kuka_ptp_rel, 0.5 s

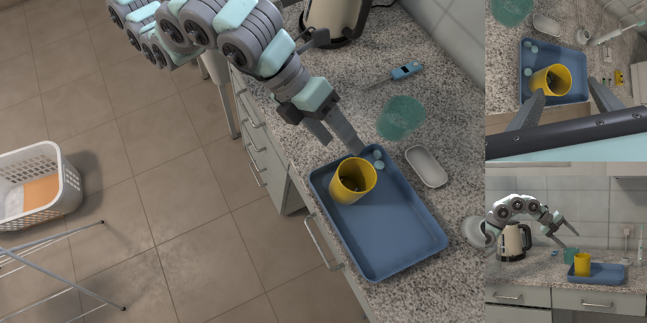R joints -22 14 4 27 18 -34 101, 765 300 201, 59 41 -70, 70 17 69, 72. Torso joints 401. Base. Camera 924 80 695, -38 8 -92, 41 91 -8

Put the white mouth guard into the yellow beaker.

PTP_REL {A1 2.06, A2 -0.24, A3 -0.89, A4 2.40, A5 0.24, A6 -2.92, A7 1.27}
GRIP(100.1)
